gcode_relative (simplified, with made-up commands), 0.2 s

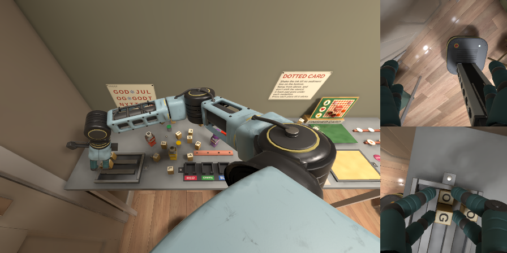R 535 2 67, 21 30 -93, 84 -54 2, 18, tips 19 -17 131, 19 17 131, -19 18 131, -19 -18 131. L 282 259 297, 0 0 -100, 0 -100 0, 112, tips 19 66 131, 19 -66 131, -19 -66 131, -19 66 131. Base. Head -46 50. Camera 107 -54 595, 45 -46 -77, -71 -70 0

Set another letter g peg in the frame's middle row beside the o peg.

T1 G91 G1 X1.0 Y1.6 Z-7.6 A0.0 B0.0 C0.0 S18.0
